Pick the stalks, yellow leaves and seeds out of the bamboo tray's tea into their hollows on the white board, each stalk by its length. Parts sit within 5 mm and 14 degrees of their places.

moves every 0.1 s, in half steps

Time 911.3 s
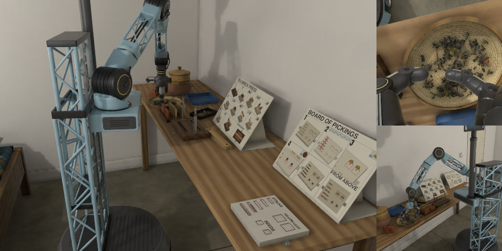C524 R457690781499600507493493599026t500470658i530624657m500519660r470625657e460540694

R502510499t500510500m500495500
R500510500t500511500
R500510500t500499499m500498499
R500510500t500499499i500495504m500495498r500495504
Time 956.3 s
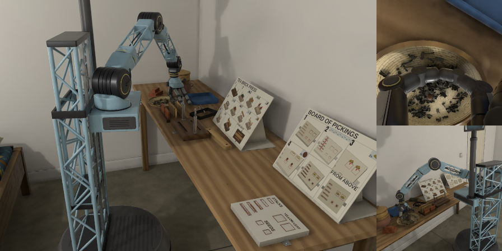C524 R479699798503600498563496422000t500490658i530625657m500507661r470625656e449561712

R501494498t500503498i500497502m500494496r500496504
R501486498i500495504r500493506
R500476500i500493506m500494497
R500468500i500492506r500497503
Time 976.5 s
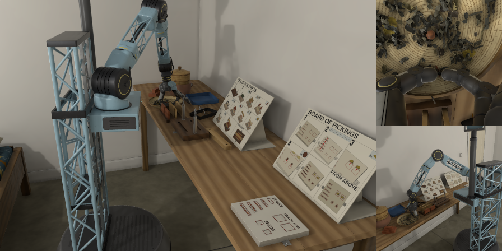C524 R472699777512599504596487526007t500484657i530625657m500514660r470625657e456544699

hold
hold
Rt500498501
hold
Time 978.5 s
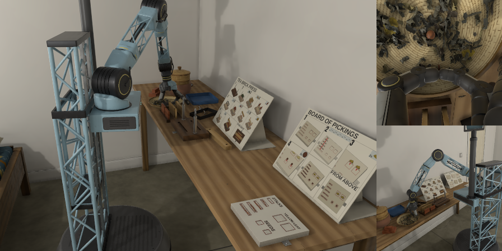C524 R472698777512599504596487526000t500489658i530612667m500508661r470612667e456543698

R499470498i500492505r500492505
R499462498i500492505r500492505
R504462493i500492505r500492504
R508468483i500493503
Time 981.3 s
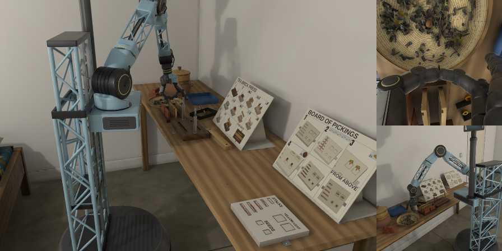C524 R474685773512599504596487526000t500489657i530594677m500508661r470595676e456533690

R523444440i500504498r500503498e513448440
R534444414i500505498r500504498e517440427
R540444398t500502499i500504498r500505498
R546444388i500504498r500504498
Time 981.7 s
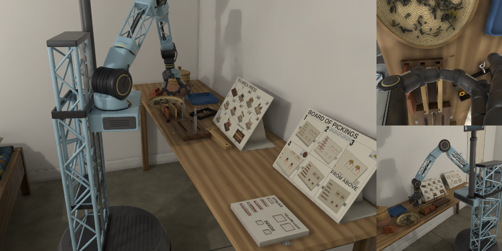C524 R480673757512599505596487526000t500489658i530599674m500508661r470600674e457520676

R547446383i500504498r500503498
R548448381m500495497r500503499
R547450379i500502499
R549454378496498501500i500502499r500501499
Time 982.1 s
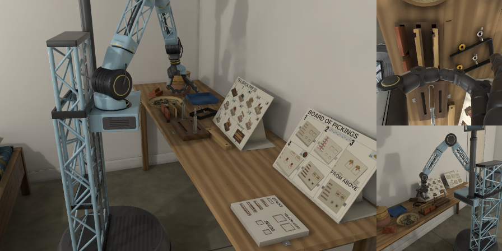C524 R489662732512599505596487526000t500489658i530603673m500508661r470604672e457508656

R549458376497498503500r500500499
R549464376r500501499
R551470376i500501499
R550476374
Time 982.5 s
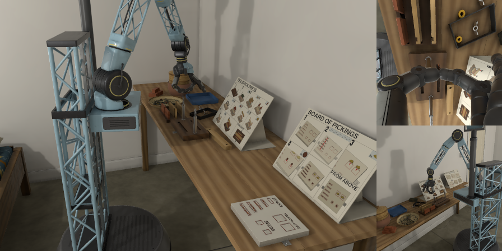C524 R499655707511599505595488527000t500489658i530604672m500508661r470605671e455499637

R552482373
R552486372
R552492372
R550498372498498501500
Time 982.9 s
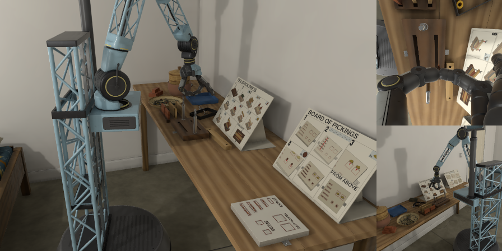C524 R509652680511599505595488527000t500489658i530605671m500508661r470605671e451495622

R550502374
R552504372
R552506372499500502500
R550510372
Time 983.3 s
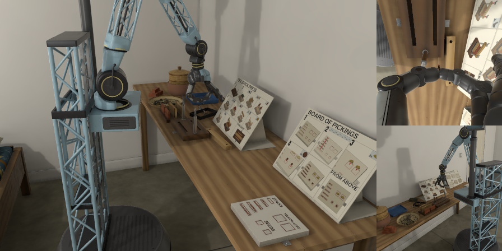C524 R519653654510599505595489529000t500489658i530605671m500508661r470605671e451494613

R550512374
R550514374
R550518374
R550522374498500501500
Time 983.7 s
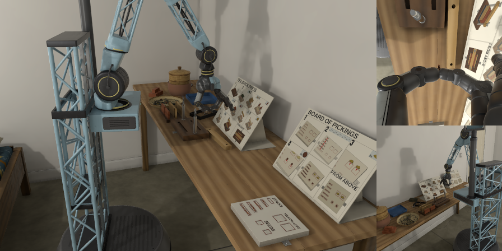C524 R530656628509599505595490529000t500489658i530605671m500508661r470605671e456495605

R550524372e544516448
R550524374e547520443
R550526374498500499500
R548526375
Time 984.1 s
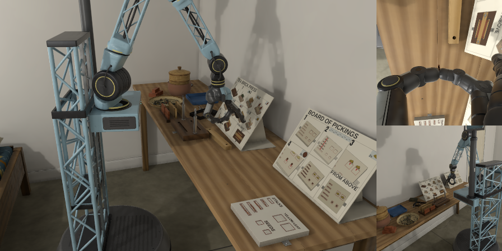C524 R540661601509600504595491529000t500489658i530605671m500508661r470605671e466499593

R548528375498498501500
R550526374
R550526374
R551526376
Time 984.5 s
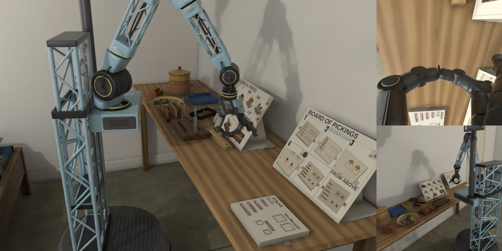C524 R550666575508600504595492530000t500489658i530605671m500508661r470605671e475505580

R549526376
R548528375
R548526375
R548528375
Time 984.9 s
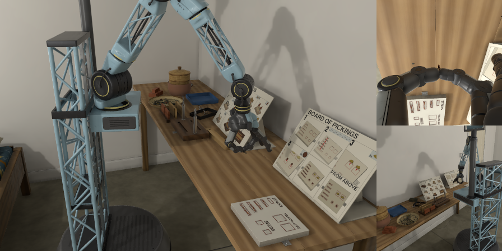C524 R559672549507600504595492530000t500489658i530605671m500508661r470605671e483514565

R550528374498500501500
R548528375
R549528376
R545530386
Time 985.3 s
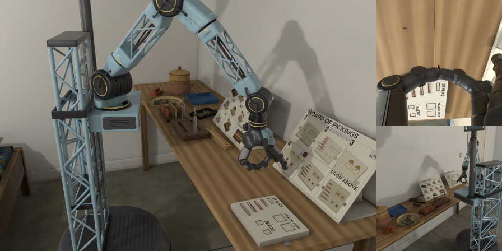C524 R569678523506600504595493530000t500489658i530605671m500508661r470605671e490526551

R541534395
R536538413
R528540430
R520544453
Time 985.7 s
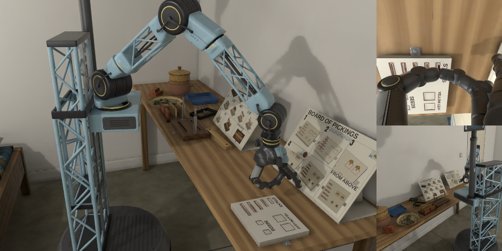C524 R577685504506600503595493531000t500489658i530605671m500508661r470605671e495539540

R511544472
R505538488
R501528498
R501520502
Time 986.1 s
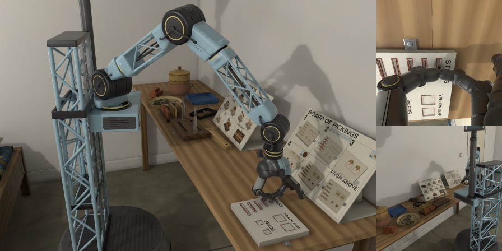C524 R578693500507600503595493531000t500489658i530605671m500508661r470605671e498546536

R501514502
hold
hold
hold
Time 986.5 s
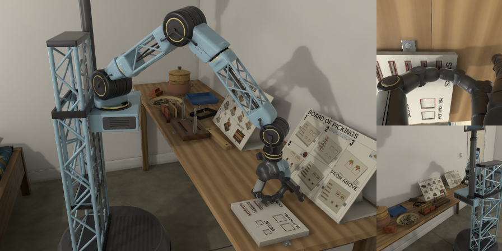C524 R578695500507600503595493531000t500489658i530605671m500508661r470605671e499547536

hold
hold
hold
hold
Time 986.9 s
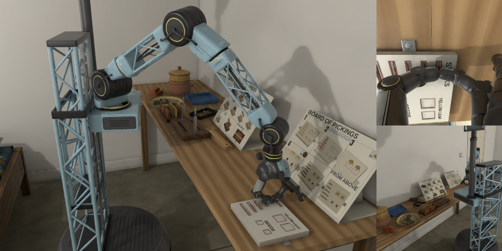C524 R578695501507600503595493531000t500489658i530605671m500508661r470605671e499546536

hold
hold
hold
hold
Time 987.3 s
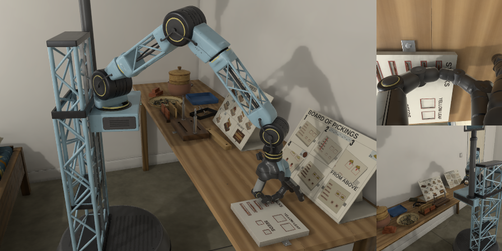C524 R578695501507600503595493531000t500489658i530605671m500508661r470605671e499546536

hold
hold
R499500502500498500500
hold
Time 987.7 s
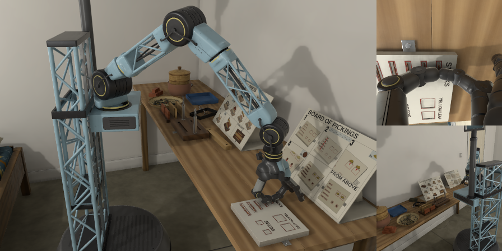C524 R578695501507600503595493531000t500489658i530605671m500508661r470605671e499546536

R499500502
hold
hold
hold
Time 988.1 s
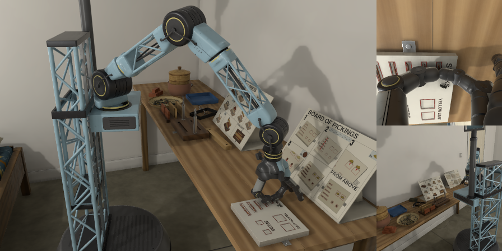C524 R578695501507600503595493531000t500489658i530605671m500508661r470605671e499546536

hold
hold
R501500502
hold
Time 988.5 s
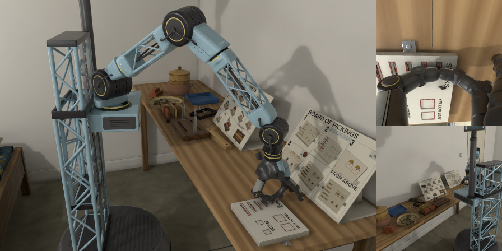C524 R578695501507600503595493531000t500489658i530605671m500508661r470605671e499546536

hold
hold
hold
hold
